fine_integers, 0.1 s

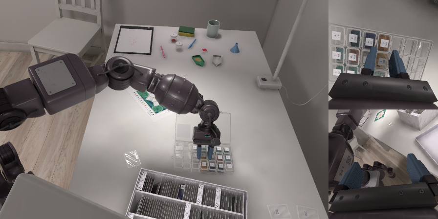R 614 -87 301, -30 90 -32, 90 17 -39, 94. L 641 735 45, 33 -34 -88, -72 -69 0, 30. Camera 979 143 929, -49 51 -70, 69 72 5
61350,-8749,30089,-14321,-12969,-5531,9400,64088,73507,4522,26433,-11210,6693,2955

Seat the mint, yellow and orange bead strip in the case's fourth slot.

61356,-8737,30081,-14321,-12968,-5528,9400,64082,73521,4497,26430,-11288,6646,0
